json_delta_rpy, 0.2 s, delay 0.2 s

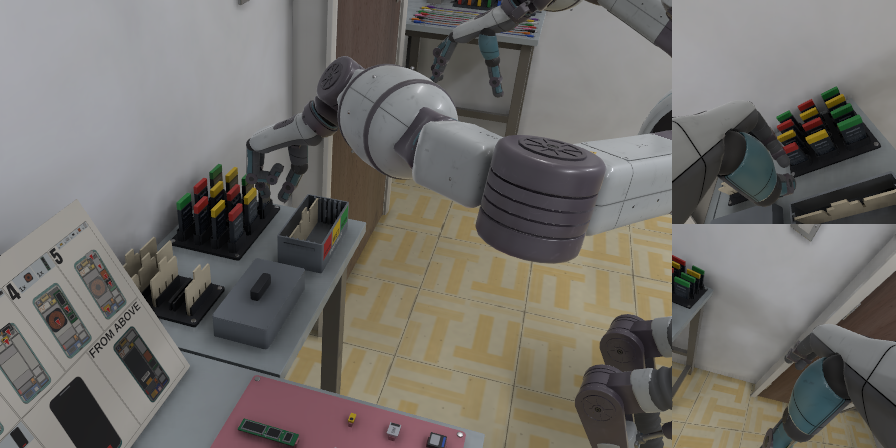R 601 -5 240, 0 0 -100, 100 0 0, 119, tips 21 -14 152, 30 130 154, 6 130 155. L 748 474 136, 7 3 -100, -90 -43 -7, 2, tips 22 -41 153, 24 -75 155, 9 -53 91. Base. Camera 84 1313 738, 45 -72 -53, -83 -55 4

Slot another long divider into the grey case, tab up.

{"left": {"position": {"x": 19.2, "y": 43.0, "z": 0.3}}}
